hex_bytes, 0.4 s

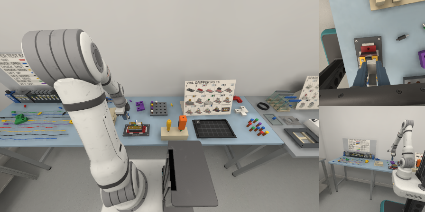R -234 579 458, 0 100 0, -1 0 100, 17. Base. Head -90 46. Camera 737, 0 72 70, 100 0 0

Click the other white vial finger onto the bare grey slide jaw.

7327969017F87FA81EFF0800800800800800
